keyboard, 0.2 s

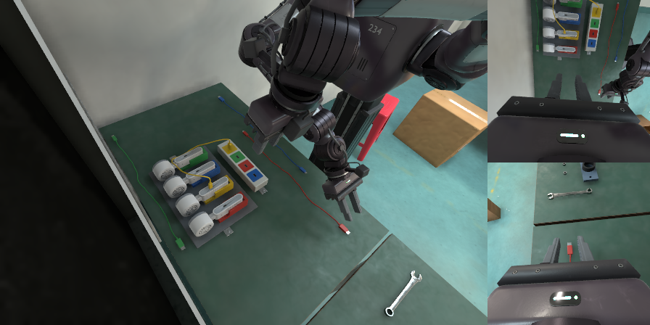R 367 634 324, 45 67 -59, -80 0 -60, 34. L 65 332 307, -14 97 18, 79 0 61, 25. Base. Camera 734, 6 79 61, 100 -7 0

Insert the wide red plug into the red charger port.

R> f7 w1 L> a1 r1
